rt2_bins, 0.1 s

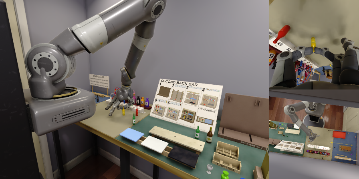R 507 146 911, 14 31 -94, -91 41 0, 0, tips 0 -14 157, 30 95 176, 0 8 160, -30 104 173. Base. Camera -106 -501 1275, 73 64 -25, 66 -75 1

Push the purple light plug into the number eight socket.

0 128 128 128 128 128 128 255 128 124 130 128 129 128 128 134 131 128 128 128 128 128 128
